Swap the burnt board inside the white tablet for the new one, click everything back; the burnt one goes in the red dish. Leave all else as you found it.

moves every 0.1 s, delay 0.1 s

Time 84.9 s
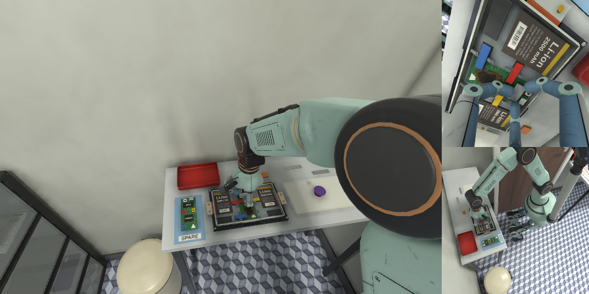C543 R523644350500600501486499599025t500489632i522512633m478512632e543529282

R500493500t500511492i483491489m516492490
R500493500
R500491500i482490488m517491489
R500489500t500512491i481489487m518490488
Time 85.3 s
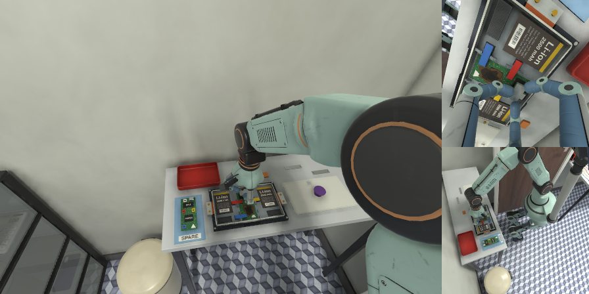C543 R523640350500600502486498599025t500489632i522512633m478512632e544528281

R500492500
Rt500513490i480489486m519490487
hold
Rt500514489i479488484m520489486
hold
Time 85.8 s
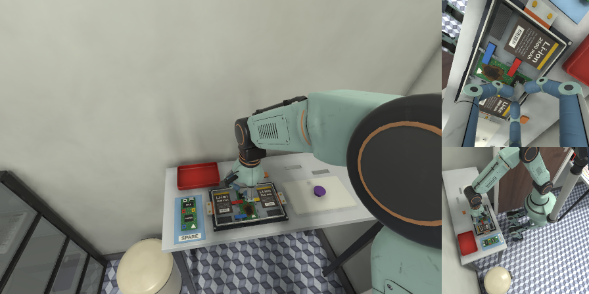C543 R523637350500600502486498599025t500489632i522512633m478512632e544527279

R508500506500491500500t500512491i482490487m518491488
R518500515500479500500t500510493i484491490m515492491
R523500520500469500500t500509494i485492491m514493492
R524500520500462500500t500508494i486492492m513494493
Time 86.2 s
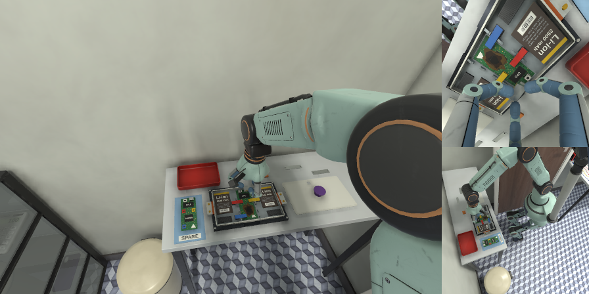C543 R528637354499600502465498594025t500489632i522512633m478512632e545528281

R523500519500459500500i487493492m512494493
R521500518500458500500t500507495m511494494
R521501519500458500500i488493493
R522500519500458500500m511495494
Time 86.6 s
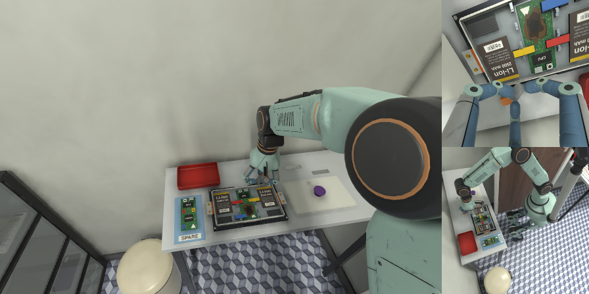C543 R538637362499600501417498556025t500489632i522512633m478512632e548532286

R523500520500458500500i489494493
R525501522501458500500m510495494
R528506524501467500500t500506495
R529514524500482500500
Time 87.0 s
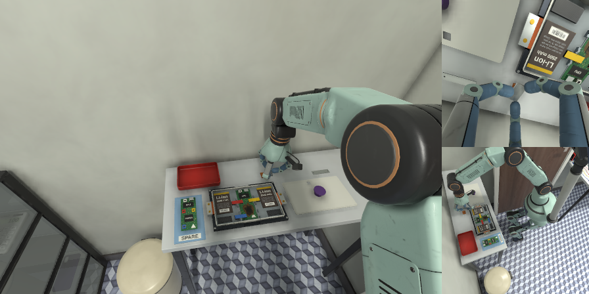C543 R549638372498600500400498497025t500489632i522512633m478512632e552537292

R521519517500492500500
R509521508t500506496
R501514502m510495495
R500506500
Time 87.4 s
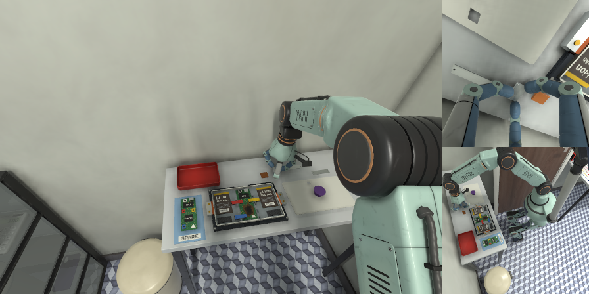C543 R556646377498600500401498486025t500489632i522512633m478512632e555545299

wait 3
R500501500
hold
hold
Rt500503498i494497497m505497498
Rt500501500i499500500m501500500
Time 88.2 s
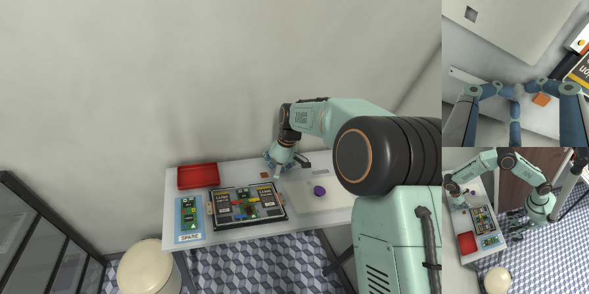C543 R556646378498600500401498486025t500489632i522512633m478512632e555546299

Rt500498500i502501500m498501500
Rt500495500i504502500m496502500
Rt500484501i508505502m492505503
Ri505503500m495504502
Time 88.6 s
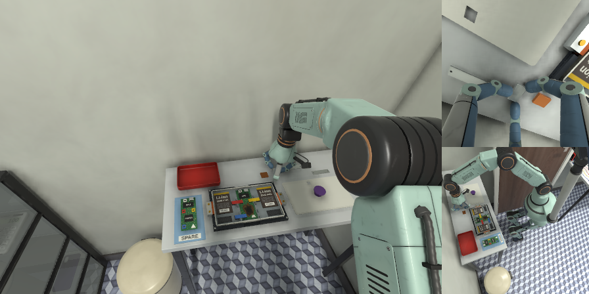C543 R556647377498600500401498486031t500485632i524513633m475514633e555546299

Rt500490500i500500499m500501499
Ri497499499m503498498
R499494500m503498499
R499484499
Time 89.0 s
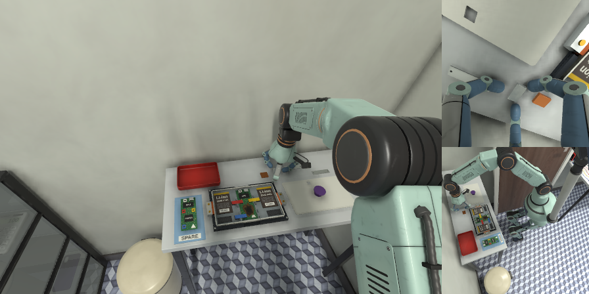C543 R556646377498600500401498486043t500472633i526515633m474515633e555546299

R493476495500506500500
R482475488500517500500
R474479484500528500500
R471490481500535501500
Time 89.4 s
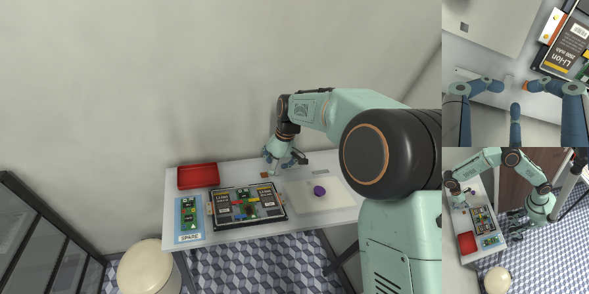C543 R551636374498600501400498504041t500472633i525514633m475514633e554540295

R472497482500538501500
R473499482500539501500
R474499483500540501500
R474499483500540501500
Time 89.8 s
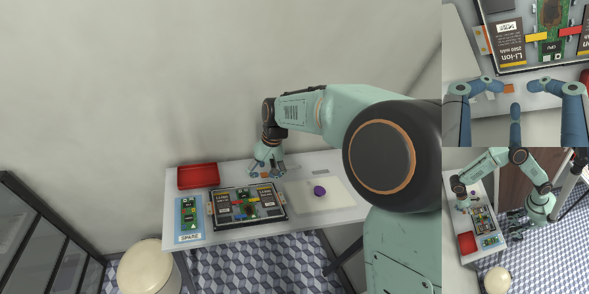C543 R538635366498600503418497558041t500472633i525515633m475514633e550534288

R473499482500540501500
R471499481501539501500
R471498481501535500500
R474499483500527500500
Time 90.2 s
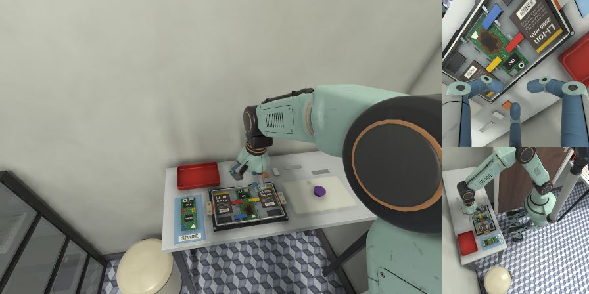C543 R526634358499600505465495594041t500472633i525514633m475514633e546529283

R482499489500517501500
R493500495
R499500499
R500500500500500500500
